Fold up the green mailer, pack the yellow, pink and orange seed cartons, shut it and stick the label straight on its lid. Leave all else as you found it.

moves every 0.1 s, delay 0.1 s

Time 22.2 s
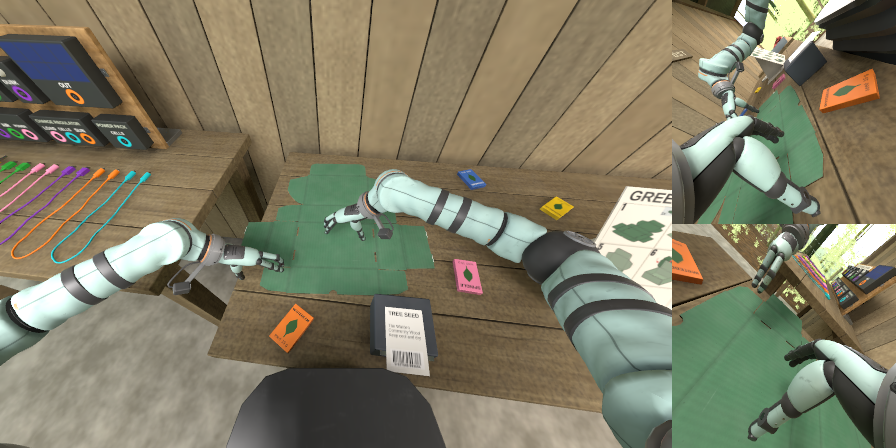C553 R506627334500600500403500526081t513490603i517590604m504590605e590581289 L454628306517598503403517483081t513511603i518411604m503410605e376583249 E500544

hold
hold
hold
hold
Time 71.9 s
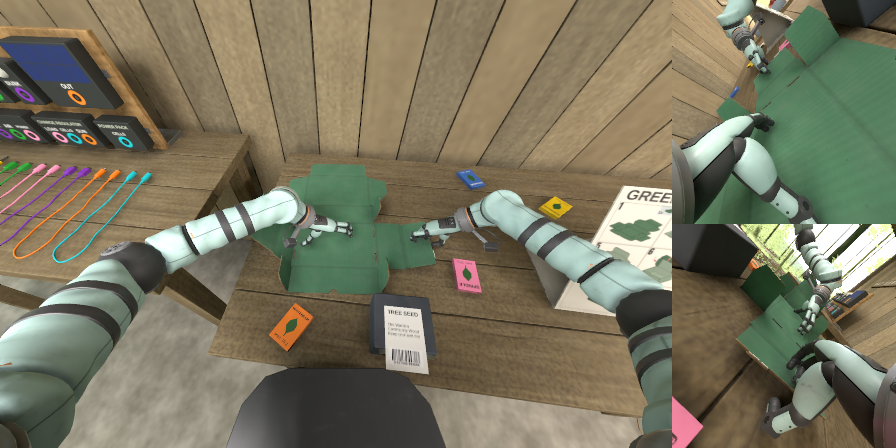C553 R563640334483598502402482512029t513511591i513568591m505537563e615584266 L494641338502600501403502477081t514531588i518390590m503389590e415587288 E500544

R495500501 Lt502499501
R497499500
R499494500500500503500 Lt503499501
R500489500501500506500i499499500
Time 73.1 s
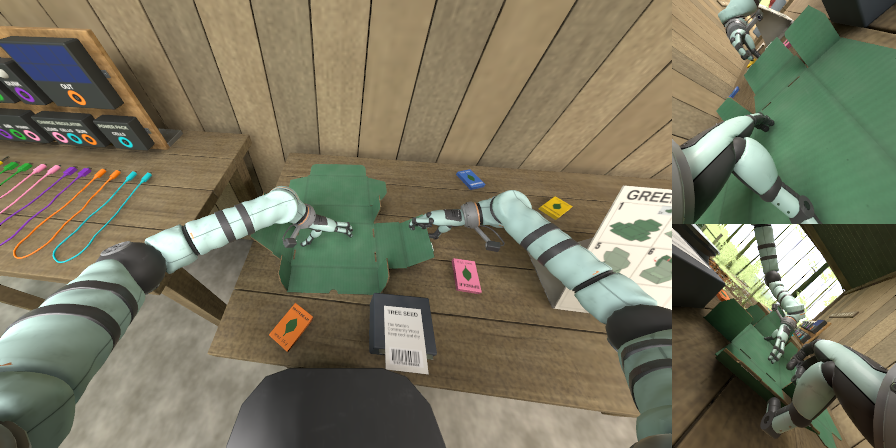C553 R555625334451587506414451510029t513511591i513567592m505537563e614589262 L494641338502600501403502477081t515532589i518390590m504389590e415587288 E500544

R474481501
R479476501
R480475500 Lm500512507
R477477501 Lt501499501
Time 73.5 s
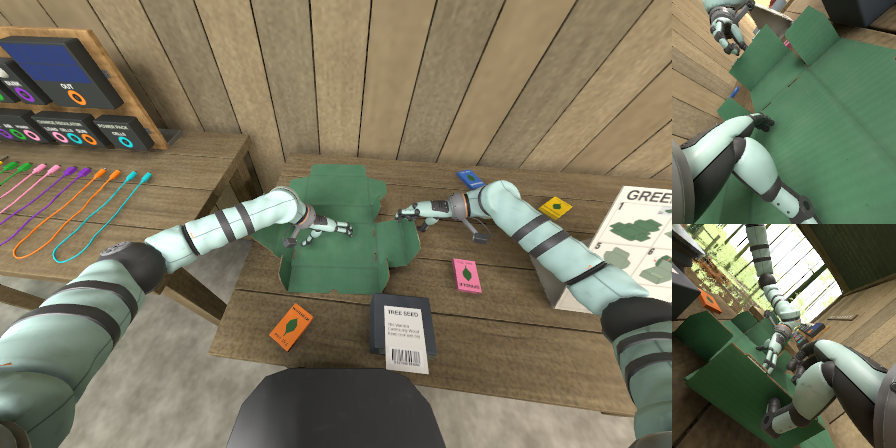C553 R544617335451587506414451510029t513511591i513567592m505537563e613588265 L494641338502600501403502477081t515531589i518390590m504389591e415587288 E500544

R474480501 Lt500499501
R469484501
R460493502
R453501502
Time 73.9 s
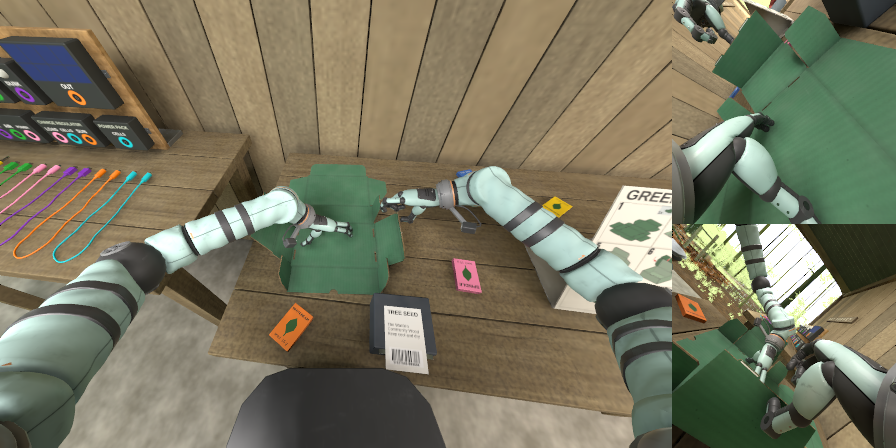C553 R532608335451587506414451510029t513511591i513567592m505537563e611586270 L494641338502600501403502477081t515531589i518390590m504389591e415587288 E500544

R455508502499500496500t500501500
R461514502499500491500e480494522
R471520501499501489500
R482520501499501490500
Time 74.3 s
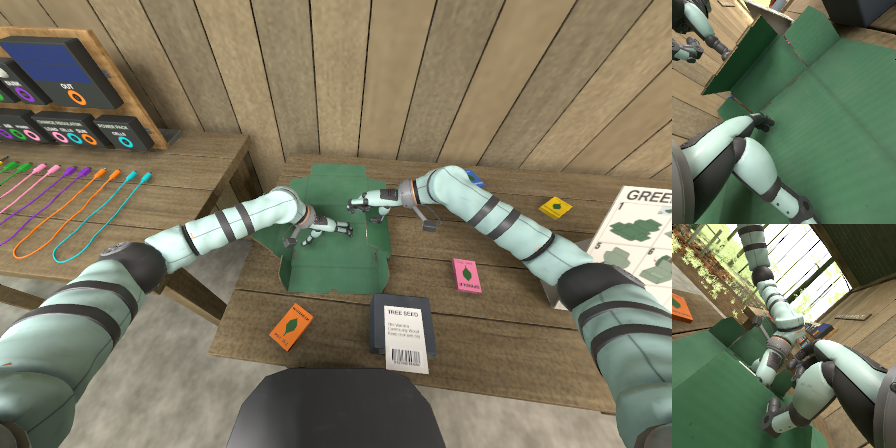C553 R512613336459591505410459511028t513512591i513567592m505537563e599585281 L494641338502600501403502477081t514531589i518390590m504389591e415587288 E500544

R503499500500500494500i500501500
R523476497500500497500
R531468491499500495500
R533470485499500491500 Lm499512506
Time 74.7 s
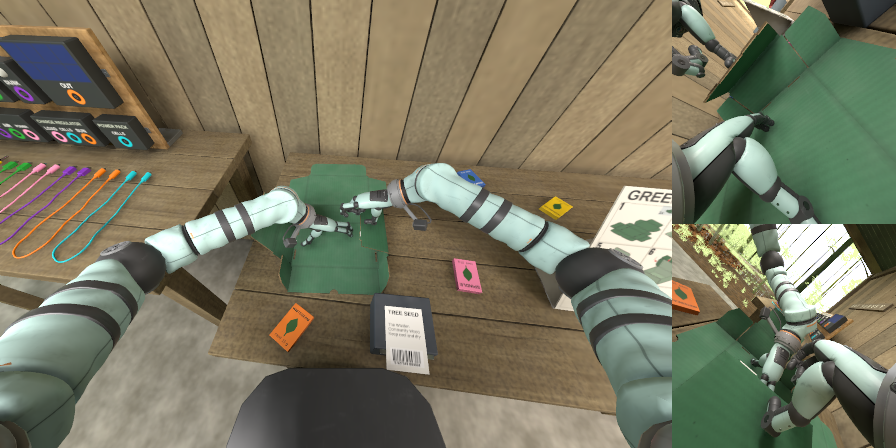C553 R514612335467594505406467512028t513512591i513568592m505537563e602581282 L494641338502600501403502477081t515531589i518390590m504389591e415587288 E500544

R532473479498500488500t500499499
R529478476497499486500
R517487484498499491500t500499500
R505495495
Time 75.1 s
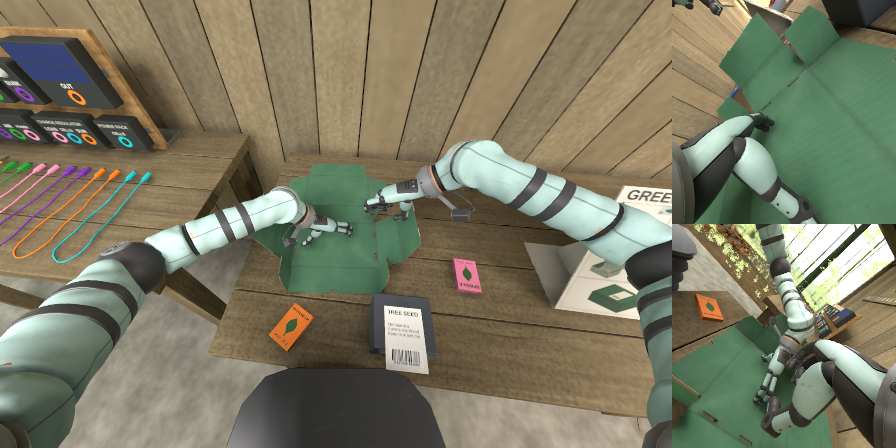C553 R529600326485599503402485512028t513511590i513568592m505537563e614565277 L494641338502600501403502477081t514531589i518390590m503389590e415587288 E500544

R501499500499500499500
hold
hold
Lm500512507
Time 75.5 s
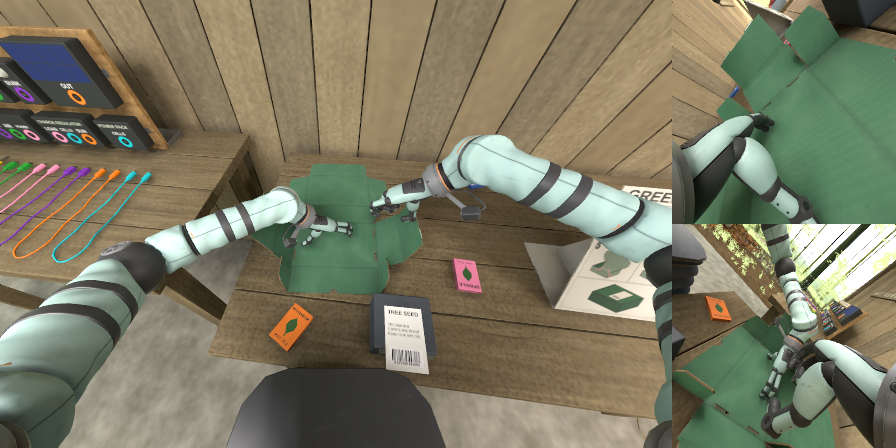C553 R530599325486599502402486512029t513511591i513568592m505537563e614564277 L494641338502600501403502477081t514531589i518390590m503389590e415587288 E500544

Rt501499503i500502504m500500503
Rt502494510i501509511m499504519
Rt501486513i502516513m498523537
Rt498482510i503515509m499543538
Rt500485504i505511502m499545524
Rt499491500m500534508
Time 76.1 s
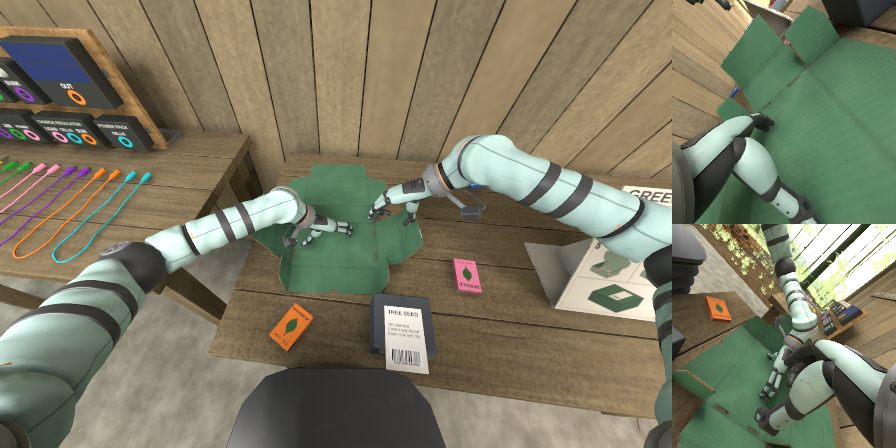C553 R530599325486599502402486512058t514498603i514584605m504554597e614564277 L494641338502600501403502477081t514531589i518390590m503389590e415587288 E500544

Rm500518500
hold
R499500497t500503501i500499500m500496500 Lm500512508
R500503478500500496500t500509501i500494500m500488500
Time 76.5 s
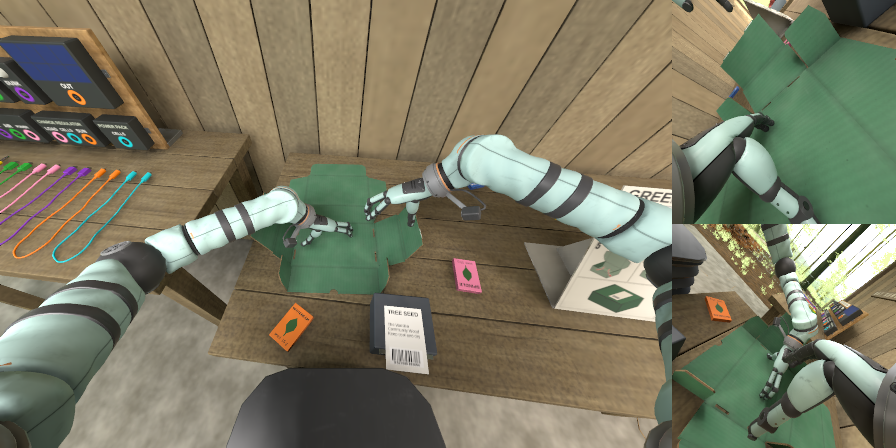C553 R530599325486599502402486512081t513490603i518585605m504588605e614564277 L494641338502600501403502477081t514531589i518390590m503389590e415587288 E500544

R500507459499500492500t500511501i500491500m500487500
R500514453498500491500t500512500m500488500
R500522458498500492500t500511500i500492499m500488500
R500534474t500511500i500491499m500488500
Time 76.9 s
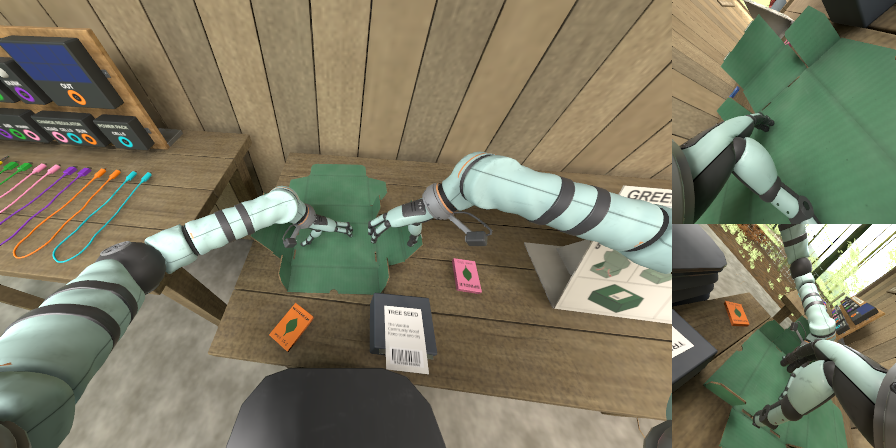C553 R530604308498600501401497513060t513502605i518576606m504574605e619562272 L494641338502600501403502477081t514531589i518390590m503389591e415587289 E500544

R500543490t500513500i500490500m500488500
R500537498t500512500i500488500m500488500
R500525500t500511500i500488500m500490500 Lm500512507
R500519500500500499500t500510500i500489500m500495500 Lt500498501
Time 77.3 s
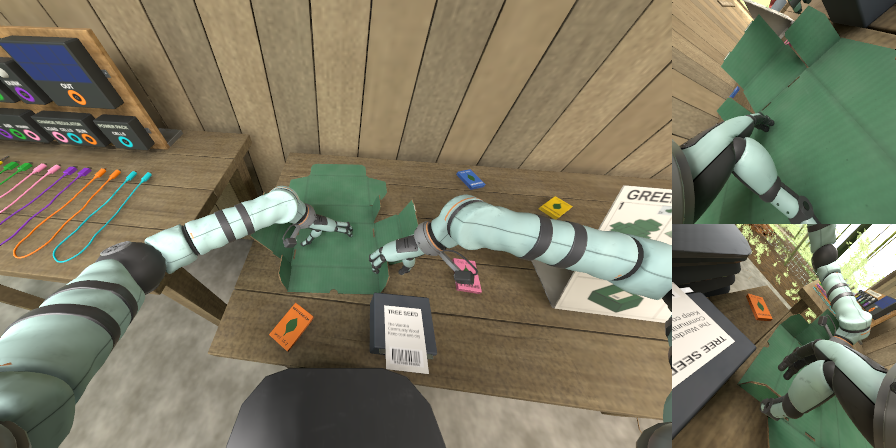C553 R530619303499600500401499513037t513514605i518566605m504561605e619570270 L494641338502600501403502477081t514531589i518390590m504389591e415587288 E500544

R500517500t500503500i500494500m500497500
R500510500t500504500i500497500
Rt500504499i500497499m500498500 Lt501498501
Rt501513496i500491497m500495498 Lt502499501
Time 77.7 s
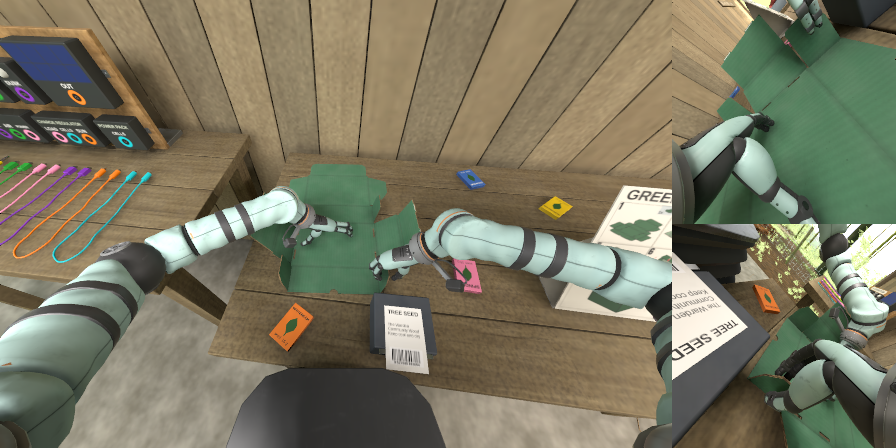C553 R530627303500600500401500513022t513521605i518556605m504555605e618574269 L494641338502600502403502477081t514531588i518390590m504389591e415587288 E500544

R500499501t500503500i500498500m500499500
Ri500500501m500498501 Lt502499501
Rt499499502i500500502m500497501 Lt502499501m500512506
Rt499502500i500497500m500496500
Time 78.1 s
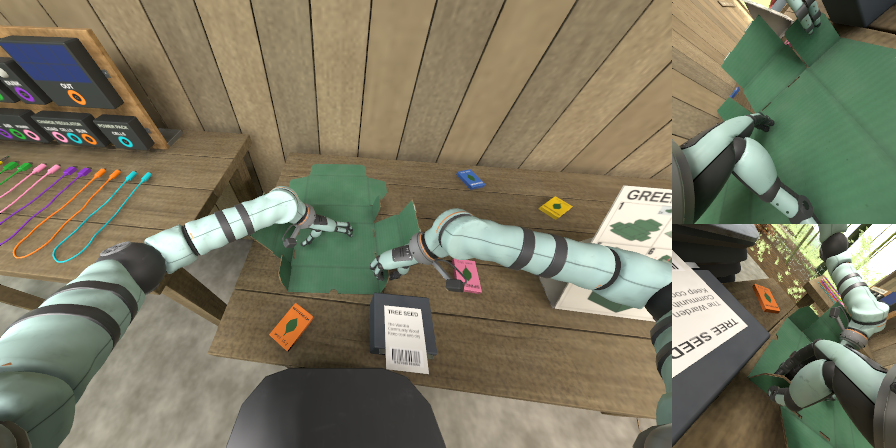C553 R530627303500600500401500513012t513527604i518552605m504553605e618574269 L494641338502600502403502477081t515531588i518390590m504389591e415587288 E500544

Rt500505500i500495500m500494500 Lt502499501
Rt500505500i500494500m500495500
Rt500504500i500495500m500495500 Lt503498502
Rt500504500i500494500m500494500
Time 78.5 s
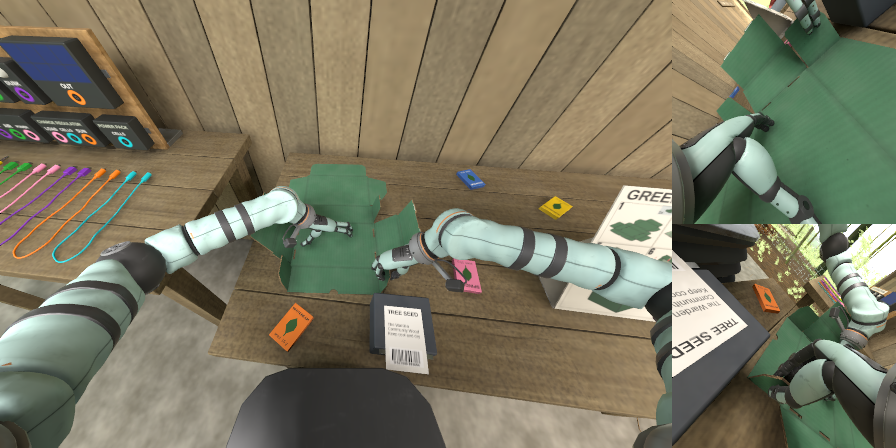C553 R530627303500600500401500513005t513530604i518548606m504547606e618574269 L494641338502600501403502477081t515532588i518390590m504389590e415587288 E500544

Rt500503499i500497499m500498499 Lm500512507
Rt501511496i499493497m500497498 Lt502498502
Rt502518492i499489494m500495496
R499498501t503521491i499490494m500494496
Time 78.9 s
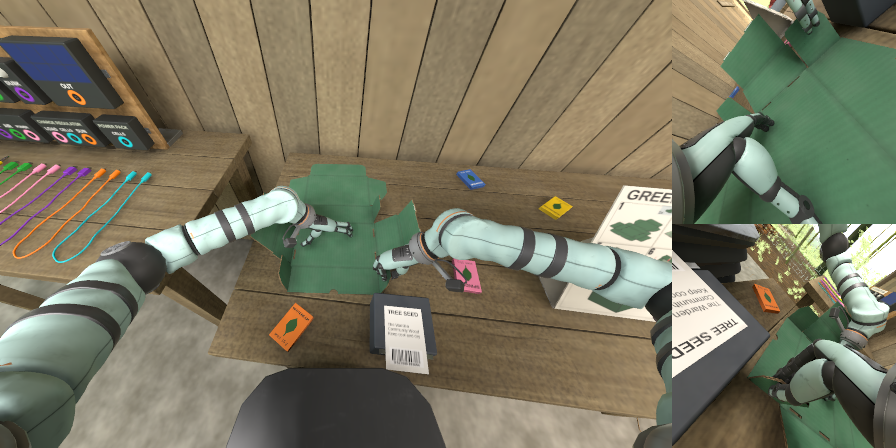C553 R530627303500600500401500513000t513531605i518543606m504545606e618574269 L494641338502600501403502477081t515532588i518390590m504389590e415587288 E500544

R499493508500498500500t503522491i499488494m500492497 Lt501498502
R498488517500497500500i498487494
R496488522500496500500
R495490524500493500500t501520492m501492496 Lm500512508
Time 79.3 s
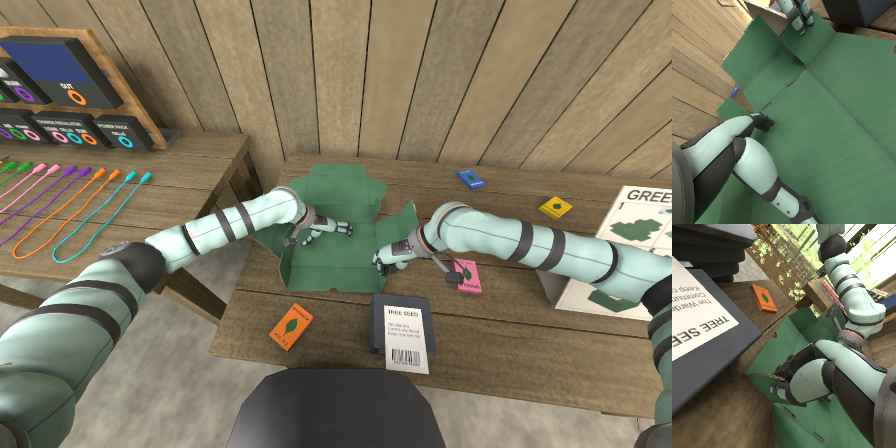C553 R530624307500600500401500510000t514533604i521543605m503545606e616573272 L494641338502600501403502477081t515531588i518390590m503389590e415587288 E500544

R493494526501491500500
R491498527501491500500 Lm502513508
R492503526501492500500
R494508525501492500500t498521491i493487494 Lt501499501m504514507
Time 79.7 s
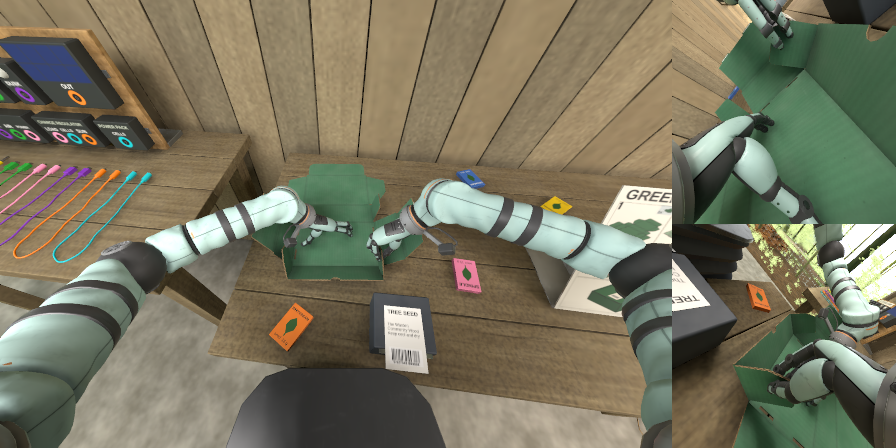C553 R527622317500600500400500498000t516533605i523542605m503544606e609573279 L494641338501600501403502476081t515531589i518390590m501388591e415587289 E500544

R496513524
R498515521501498500500m501491495
R499511512 Lm504514507
Lm504514507
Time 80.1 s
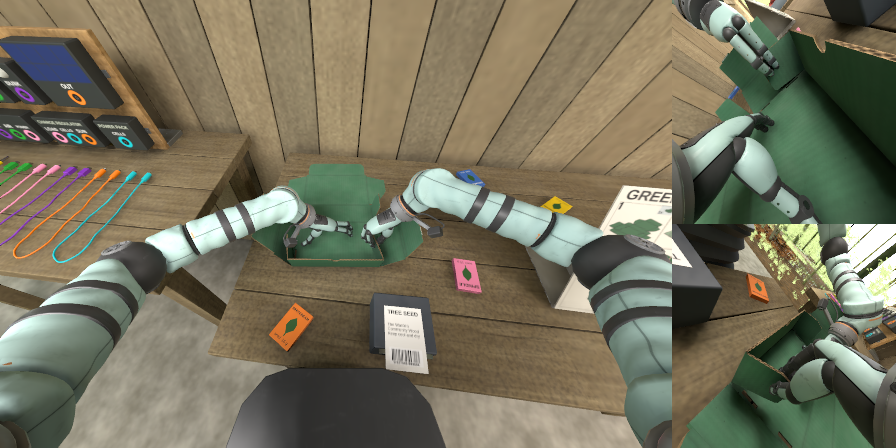C553 R525626327500600500401500490000t513533605i517542605m503545606e602576284 L494641338501600501403502476081t515531589i518390590m502389590e415587289 E500544

Rt503520491i500488495m501490494 Lt500499501m504514507
Lm505515508
R500500501t502516494i500491496m501492496
R500498499500501500500t500506498i500497499m500498499
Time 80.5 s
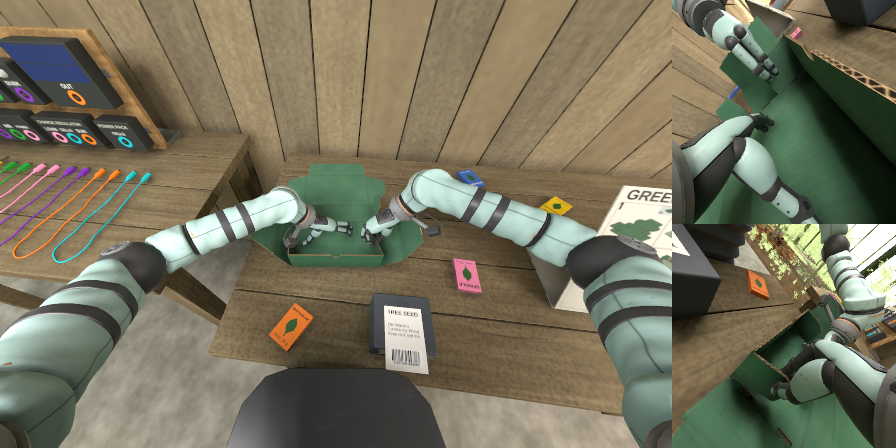C553 R525627328500600500401500490000t512533605i516542605m503545606e601576284 L494641338501600501403502476081t515531589i518390590m502389590e415587288 E500544

R501497497500502500500t499500500i500501500m500501500
R501496496500502500500t500499500i500501500m500502500
R501492495500502500500t500499500i500502500m500502500 Lm505515508
R501478494500504500500t500498500i500502500m500503500
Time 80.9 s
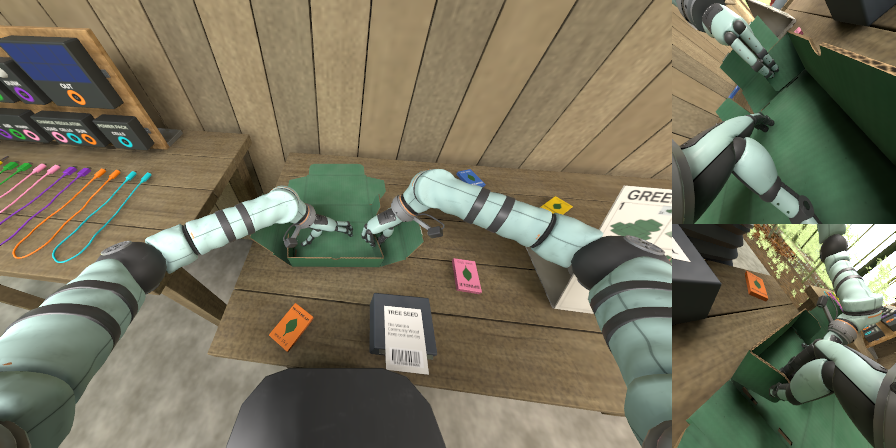C553 R526626326500600500400500492001t512531605i516544606m503546606e603576283 L494641338501600501403502476081t515531589i518390590m502389590e415587288 E500544

R500463495500505500500t500495500i500507500m500506500 Lm505516508
R501459504499506500500t500491499i500511499m500509499
R503462517499507500500t501493500i501509500 Lm505516507
R505475534498507499500i501506500 Lt499499500
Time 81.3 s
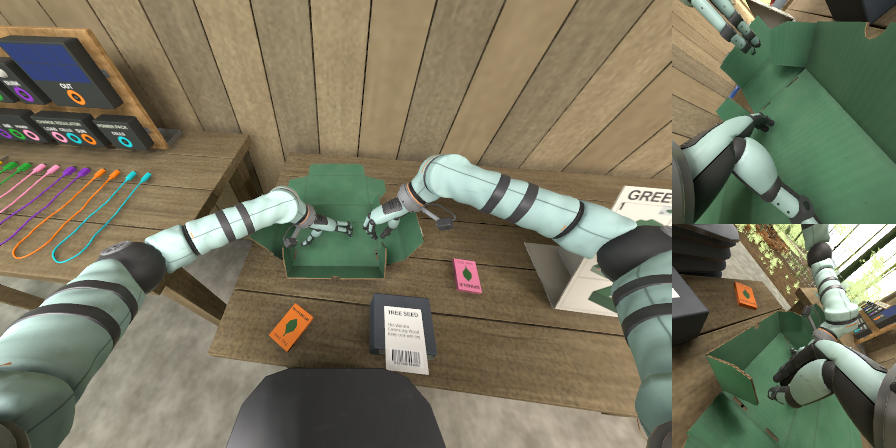C553 R527611327500600500400500501015t512525605i516552605m503553606e606566284 L494641338501600501403502476081t515531589i518390590m503389590e415587288 E500544

R507487547497508499500m500501500
R507493551497508500500i501501500 Lm506516508
R507495552497507500500 Lt500499501
R507498553497508499500 Lt501499501
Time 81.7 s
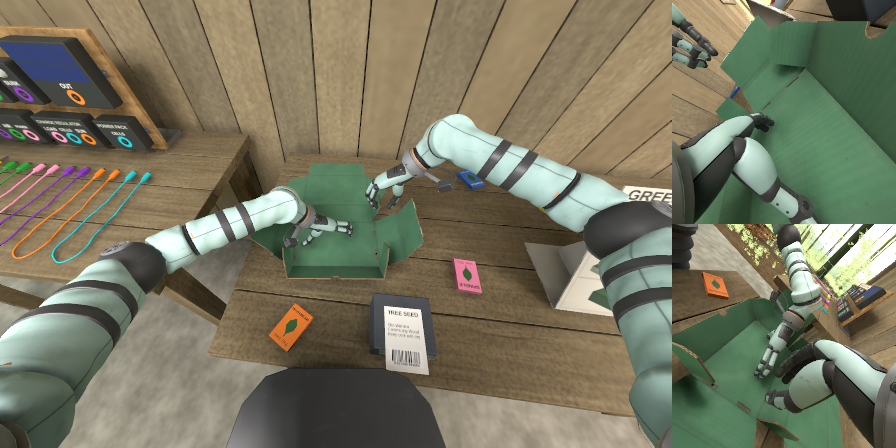C553 R530605344500600495401500511021t513522605i517555605m503556605e599563290 L494641338502600501403502476081t515531588i518390590m503389590e415587288 E500544

R507504549498508499500 Lm506517508
R505524532499505499500
R502541514
R501537504
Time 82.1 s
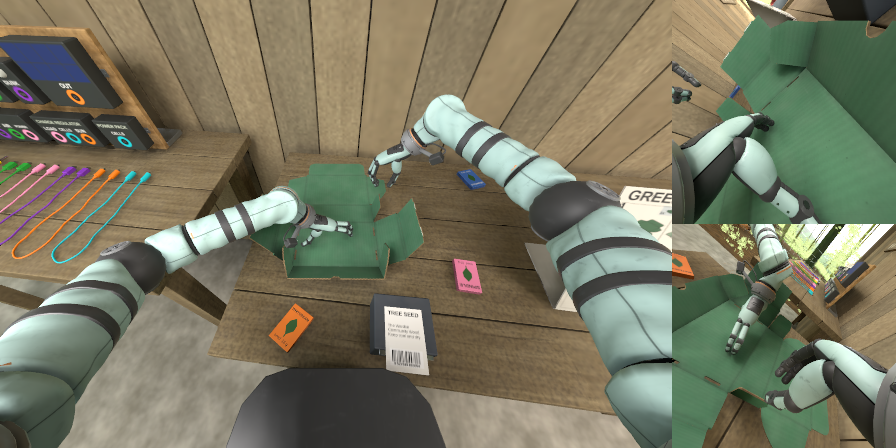C553 R533612364500600490402502521021t513522605i518556605m503556605e581566298 L494641338502600501403502475081t516531588i518390590m504389590e415587288 E500544

R501527500
R500521499
R499519499 Lm505517509
R499511499
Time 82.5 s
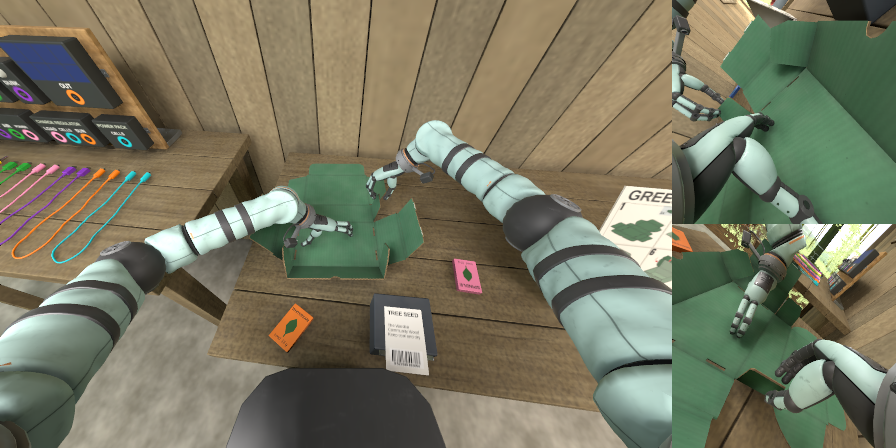C553 R533624364500600491402502521021t513522605i518556605m503556605e577571297 L494641338502600501403502475081t515531588i518390590m503389590e415587288 E500544

Lt501499502m505518509
R500499499
hold
R500499499t500505500i500498500m500497500 Lt500499501
Rt500507500i500496500m500495500 Lt499499501
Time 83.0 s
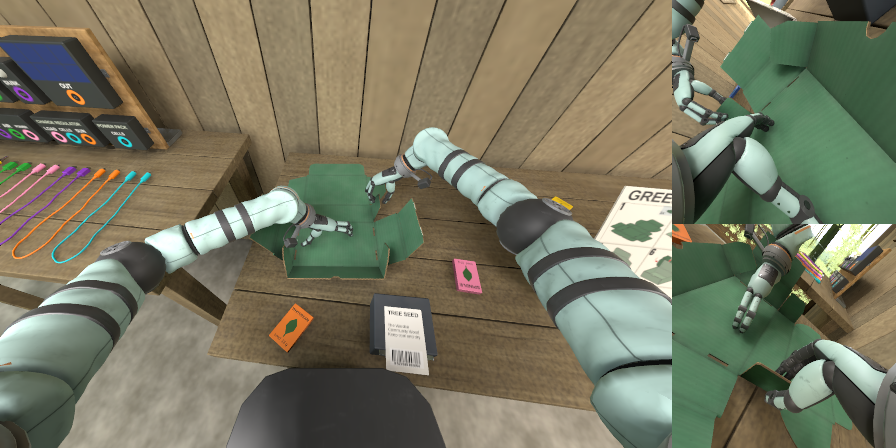C553 R533626365500600491402502521021t513522605i518556605m503556605e577571297 L494641338502600501403502475081t516531589i518390590m503389591e415587288 E500544

Ri500496500m500495500
Rt500507499i500495500m500495500
Rt500506500i500495500m500495500 Lt499499501
Rt500506500i500495500m500495500
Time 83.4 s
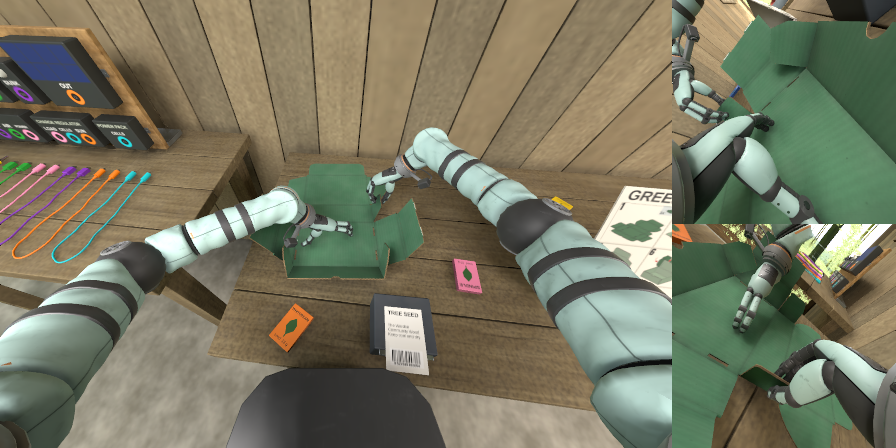C553 R533626365500600491402502521009t513529605i518552605m503551605e577571297 L494641338502600501403502475081t515531589i518390590m503389591e415587288 E500544

Ri500495500m500494500 Lm505519508
Rt500500499i500495500m500500499 Lt499499501
Ri500495500 Lt498499501
Rt501509498i500498499m500496498
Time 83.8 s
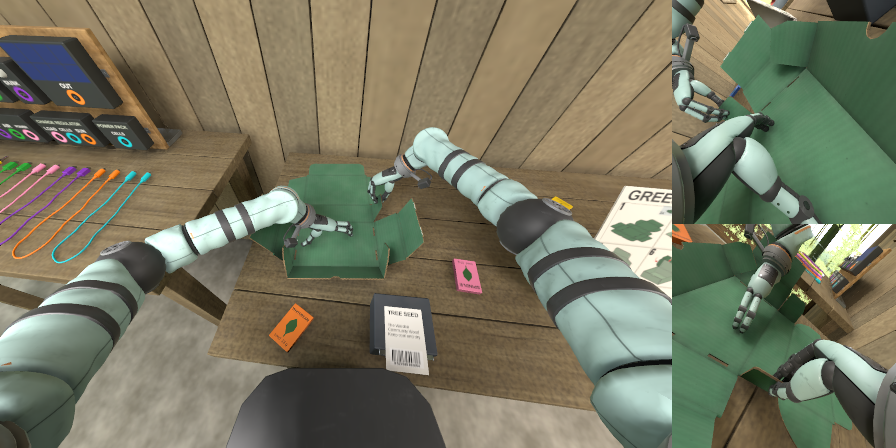C553 R533626365500600491402502521003t513531605i518545606m503548606e577571297 L494641338502600501403502475081t515531589i518390590m503389590e415587288 E500544

Rt501517495i499494497m501493498
Rt502524491i499490494m501491497
R500499499501500500500i499488494m501490496
R499497496505500500500m500489495e515499496
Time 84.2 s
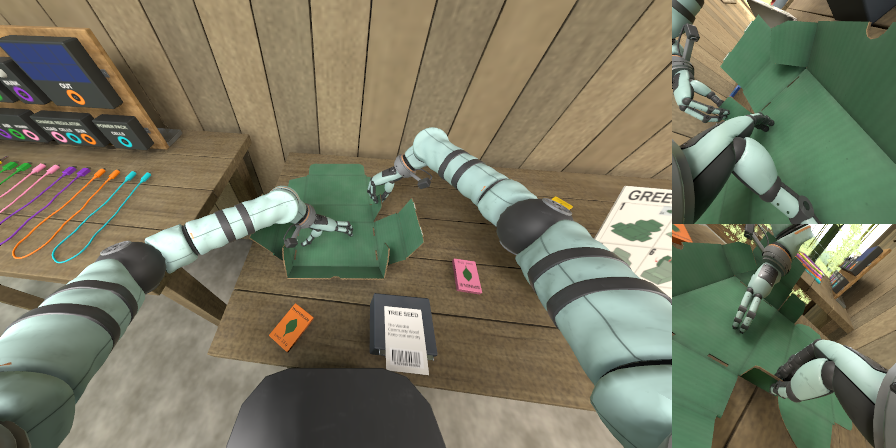C553 R533626365500600491402502521000t512534605i518545605m504548606e577571298 L494641338502600501403502475081t515531589i518390590m503389590e415587288 E500544

R498494492509500500500
R498492489511501500500t503521491i498489495
R498492488511501500500 Lt498499500m505519508
R497493488511501500500
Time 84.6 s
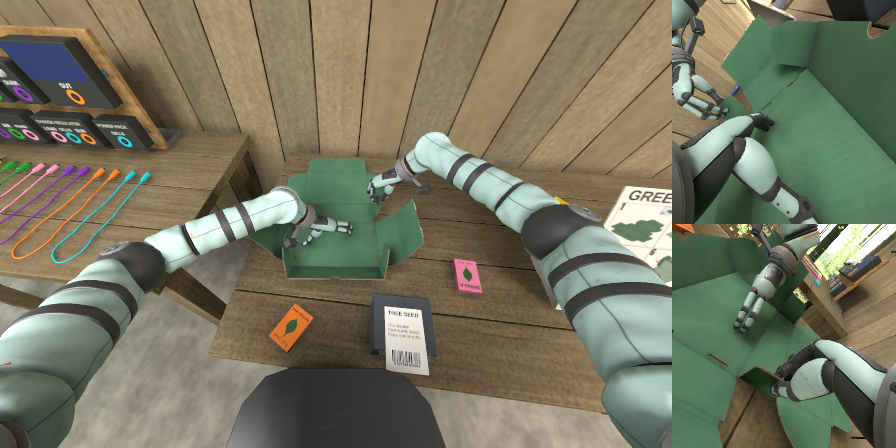C553 R532624362500600503402500521000t512535605i518544605m503548606e587571294 L494641338502600501403502475081t515531589i518390590m504389591e415587288 E500544

R496494487511503501500
R496495485511504501500 Lt499499501m502519508
R495495484511504501500 Lt500499501
R493498480509505501500 Lm501518508
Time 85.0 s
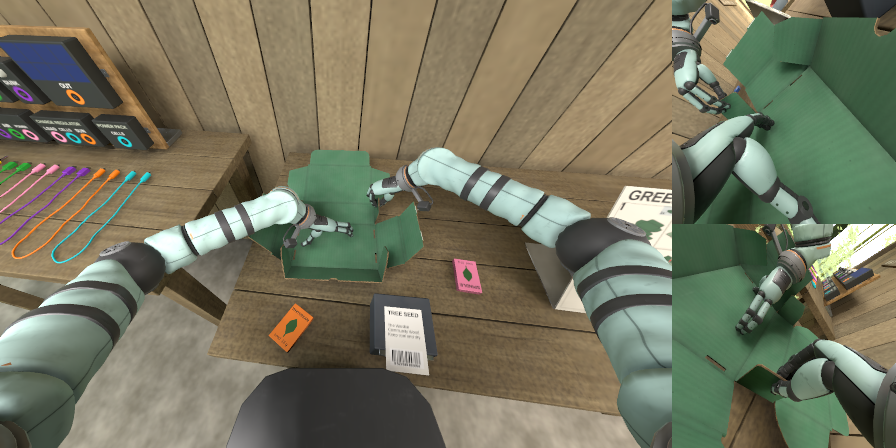C553 R531623357501598521403495524000t511535605i517544605m502548606e598572288 L494641337502600501403502476081t514532588i518390590m508390591e414587287 E500544

R491503476506507502500 Lm500518508
R489508475499508503500
R490514477492508503500t508519492m502488494 Lt500498502
R492519481488507502500 Lm499518509
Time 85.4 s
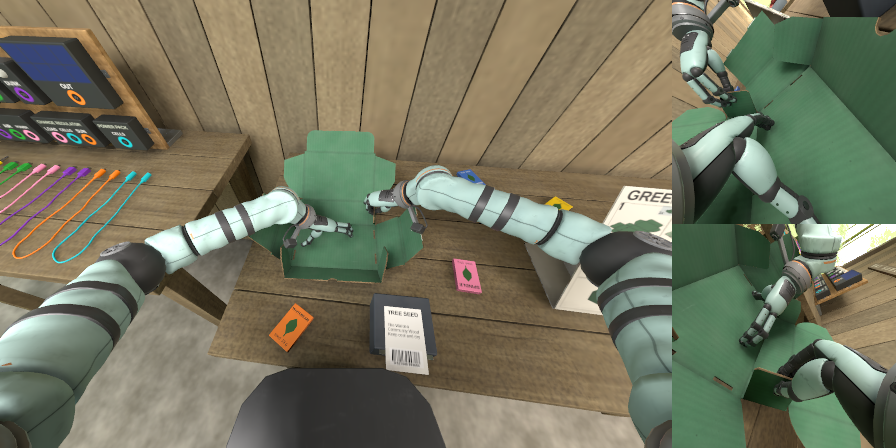C553 R526623348500596528407490535000t507537604i517545605m502548606e604574283 L494641338502600501403502477081t515532588i518390590m507390591e415587288 E500544

R493523485487506501500 Lt501498502m499518509
R496526492489504500500t510517492i500485493 Lm498518509
R500527499492501499500
R502528503493500499500t504518492m500491496 Lm498518509
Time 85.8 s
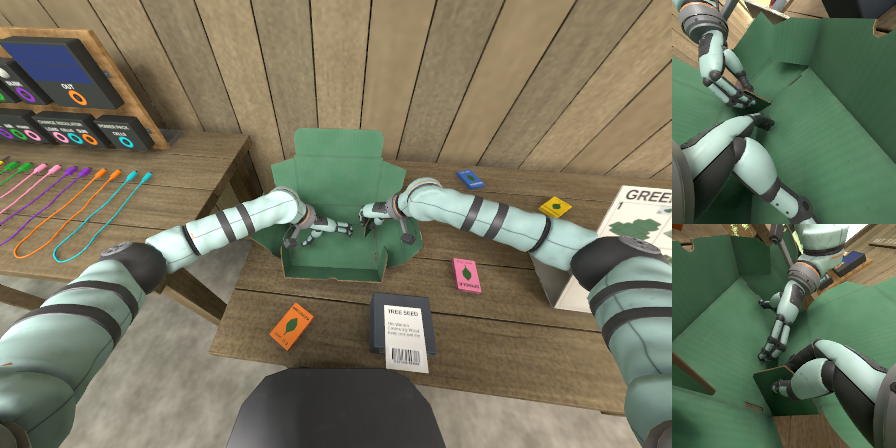C553 R524630343500599515410493543000t513536604i519547606m504545605e603577284 L494641338502600501403502477081t514531588i518390590m506389591e415587289 E500544

R502527503494500500500t499522490i493490495m499495498 Lm497518509
R502522501 Lm497518508
R502514501 Lm497518508
Ri498488495 Lm497518508
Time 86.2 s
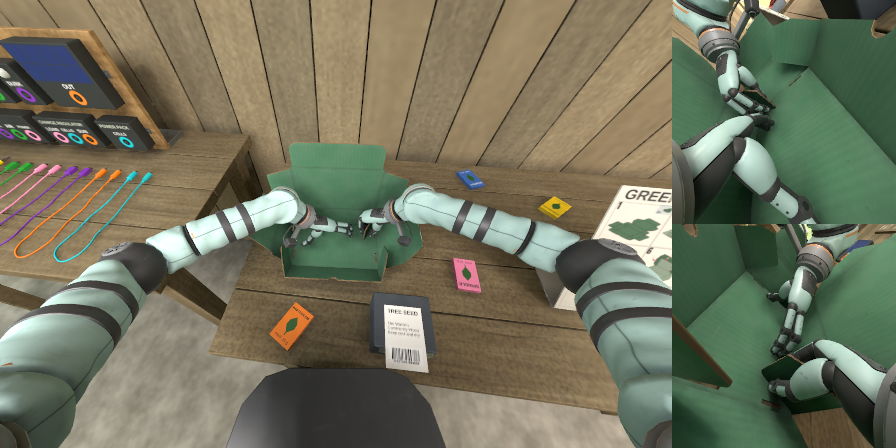C553 R524637343499600508410496543000t516535605i519545605m503543604e600580285 L494641338502600502403502477081t514531588i518390590m505389591e415587289 E500544

Lt502498502m497518508
L498506500m497518508
L497489500498497504500
L497468499498494503500m497518508
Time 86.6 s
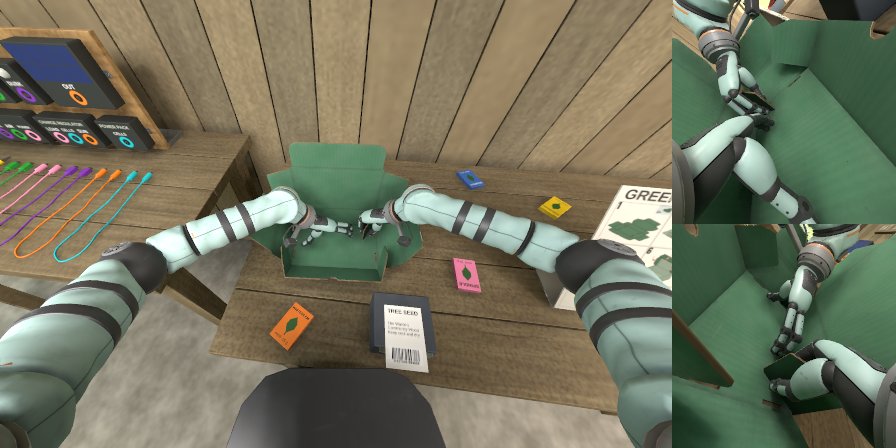C553 R524637343499600508410496543000t516536604i518547605m502544605e600580285 L494641338502600501403502478081t514531589i518390590m504390591e415587289 E500544

L499454499499493502500t499501500m499504501
L499450497500493501500t498501499m501488495
L498451494500493500500t497501499m502484493e487469506
L497454492499492499500t498501499m502487494
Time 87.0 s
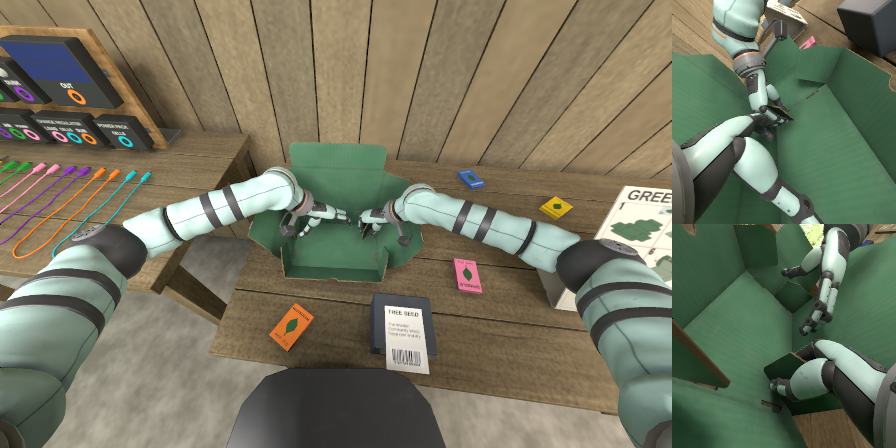C553 R524637342499600508410496543000t516537604i519547605m502544605e600579284 L493621336500600501406500467081t514531590i518390590m502399596e408573292 E500544

L495464490498486495500
L493475487497479490500
L491481484496476488500m500499499
L490484482496475488500
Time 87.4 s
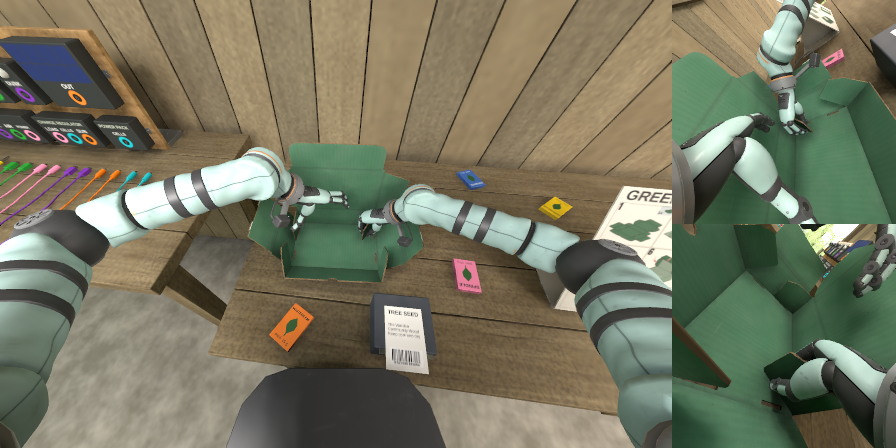C553 R524637343499600508410495543000t516537604i519547605m502544605e600579284 L491608332507600500415506448081t513531589i518390590m504390591e401569290 E500544

L490488482496474488500
L490492482497475488500
L490499481501476488500
L489506481506478487500
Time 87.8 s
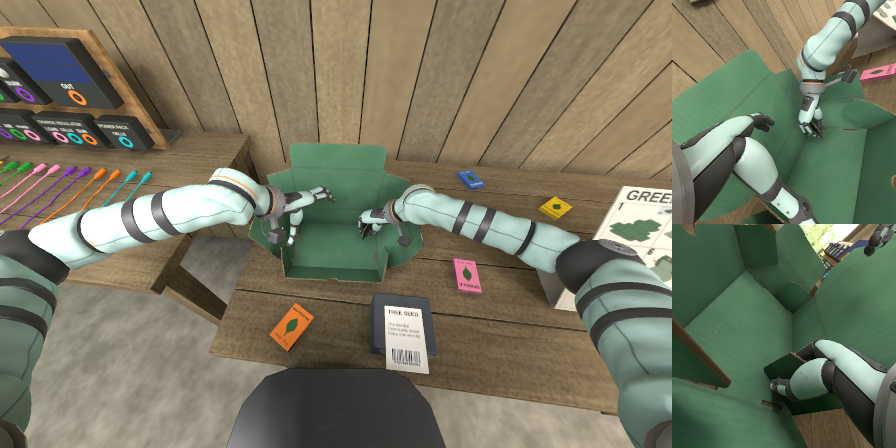C553 R524637343499600508410496543000t516537604i519547605m502544605e600580284 L486602323528596504447518417081t513531589i518390590m503389591e390573279 E500544

L489513483510479486500
L489520484513480485500
L489525484515481486500
L488528484516480486500
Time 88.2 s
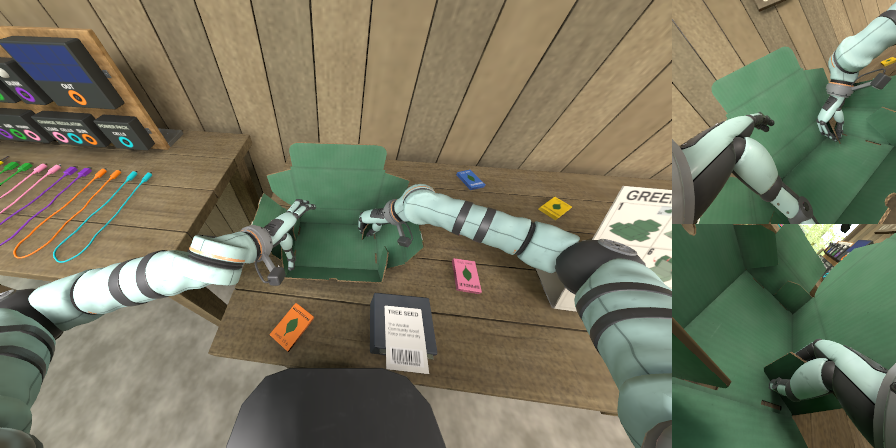C553 R524637343499600508410496543000t516537604i519547605m502544605e600580284 L482607316542587526478538410081t513531589i518390590m503389591e387590264 E500544

L489529485516480486500
L490528485514481488500
L495518490508489493500
L500507497503496498500
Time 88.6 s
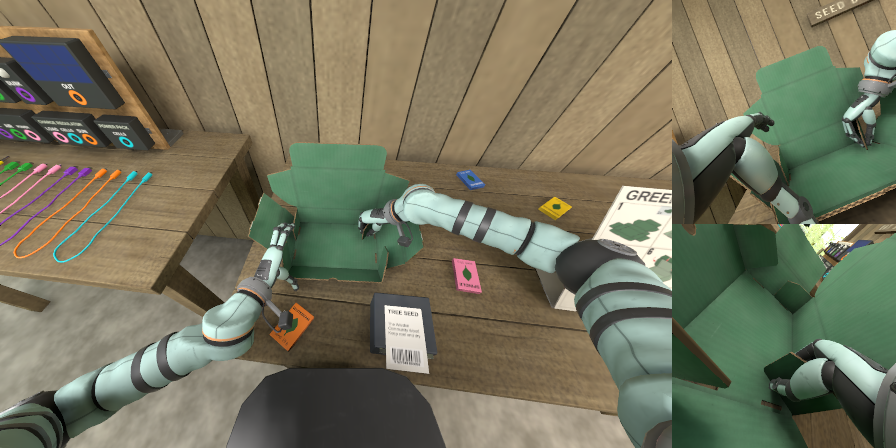C553 R524637343499600508410496543000t516537604i519547605m502544605e600580285 L477618311546568558513559420081t513531589i518390590m503389591e394611233 E500544

hold
hold
hold
hold
L501500502
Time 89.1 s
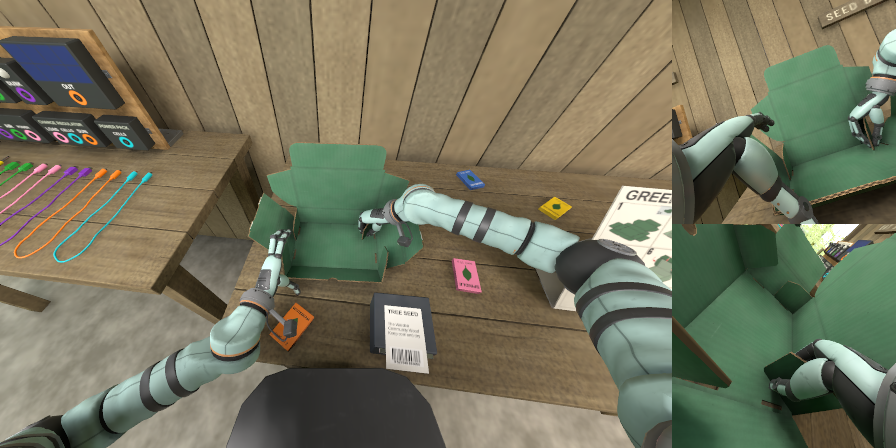C553 R524637343499600508410496543000t516537604i519547605m502544605e600580285 L476620310545565561517561422081t513531589i518390590m503389591e396613230 E500544

L501501503
hold
hold
L493514501505495496500e505504485
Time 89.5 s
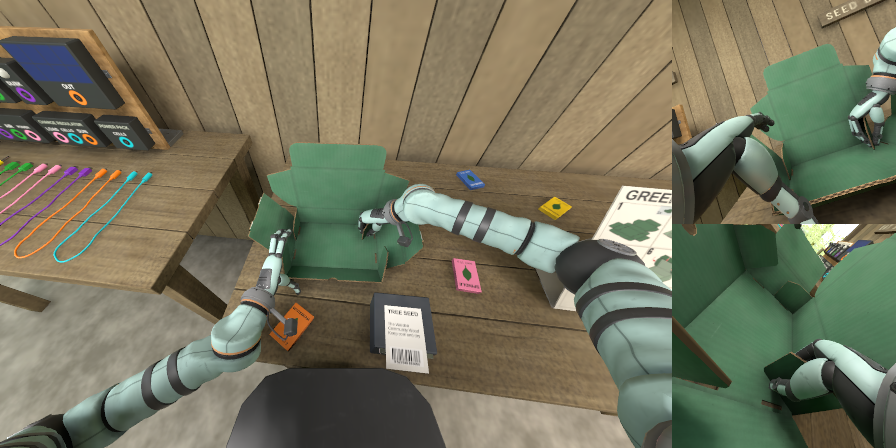C553 R524637343499600508410496543000t516537604i519547605m502544605e600580285 L476620311545565561517561422081t513531589i518390590m503389591e396613230 E500544

L487526503507491492500
L492516508498495492500
L498501516488500493500
L501494520484503494500
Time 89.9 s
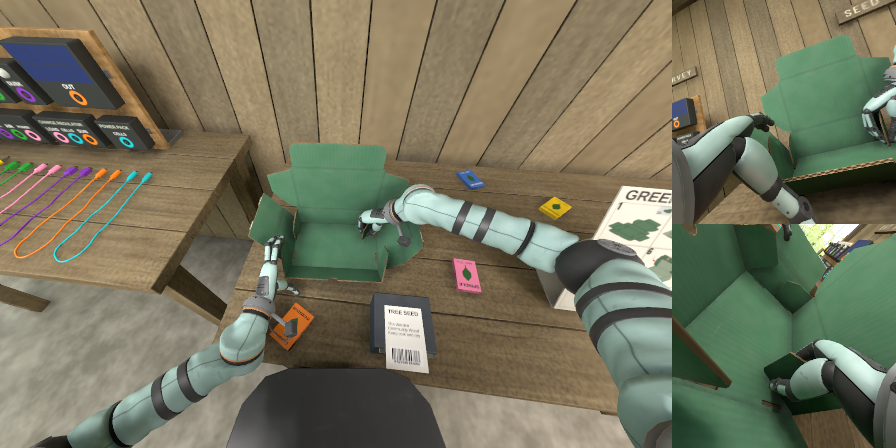C553 R524637343499600508410496543000t516537604i519547605m502544605e600580285 L473627313546559566529561426081t513531589i518390590m503389591e399615225 E500544

L502493520484504495500
L501495520484503495500
L501497520485502495500
L502498519487502496500e495489530
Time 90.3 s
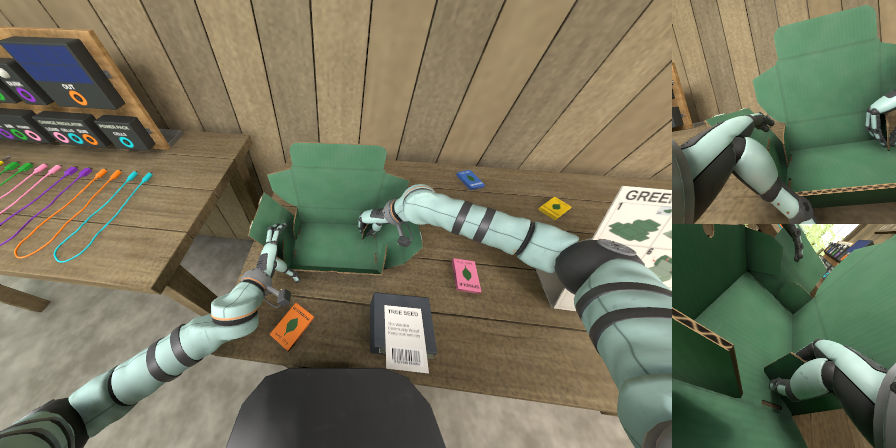C553 R524637343499600508410496543000t516537604i519547605m502544605e600580285 L473625320554569548530538412081t513531589i518390590m503389591e396612237 E500544

L502500517488501497500e496489528
L502502517488501497500
L502502517489502497500
L504502511493506498500
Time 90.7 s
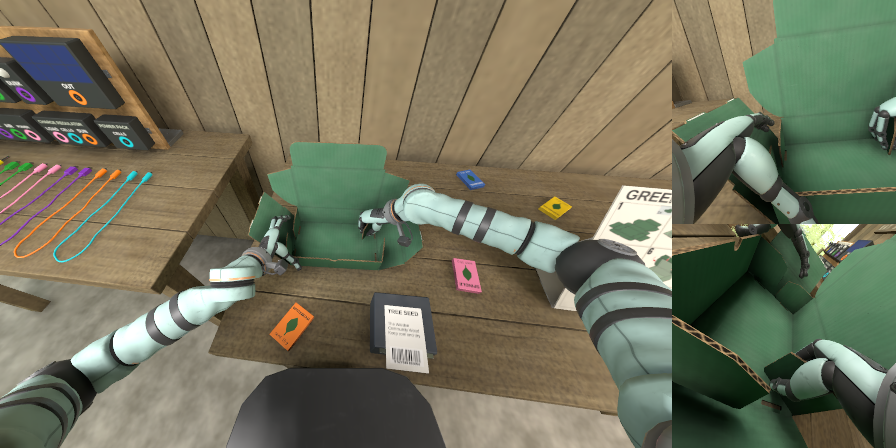C553 R524637343499600508410496543000t516537604i519547605m502544605e600580285 L474625328560573531529516406081t513532589i518390590m503389591e394606251 E500544

L506502505497511500500
L507501502499514500500
L507501502498514500500t500499500
L505503502493508499500
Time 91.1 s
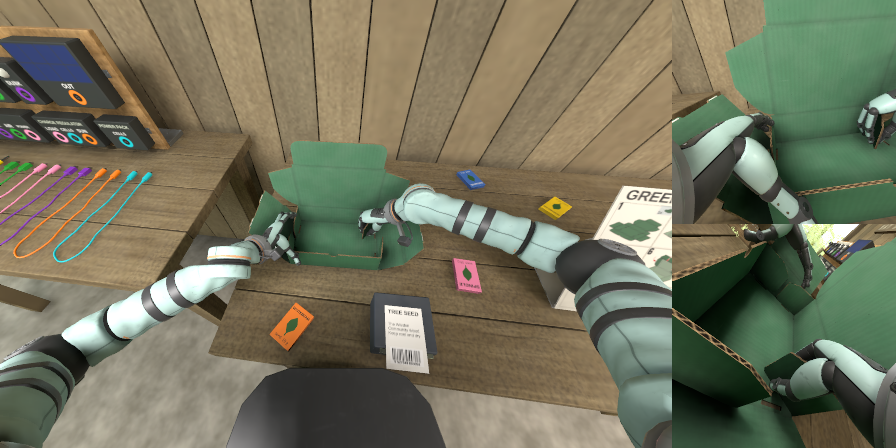C553 R524637343499600508410496543000t516537604i519547605m502544605e600580285 L476625329565574518515511402081t513531589i518390590m503389590e391600256 E500544

L504506501488503499500m502504503
L503506500491501500500m501507505
L503506499495501500500m499511508
Lm497513510
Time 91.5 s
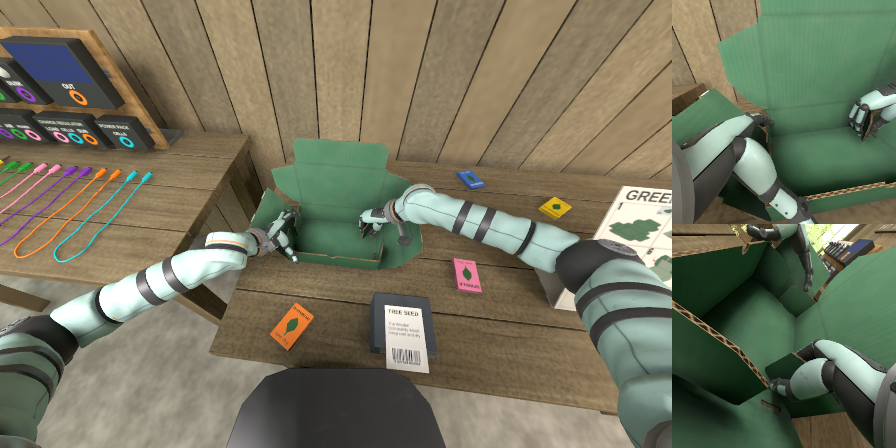C553 R524637344499600508410496543000t516537604i518547605m503543604e600580285 L476626330566575508510502400081t513531588i518390590m507381584e389595261 E500544

Lm497515511
L504506500m496517512
L507506501497498500500m496519512
L511506501496493500500m495520512
L512506501496492499500m495521512
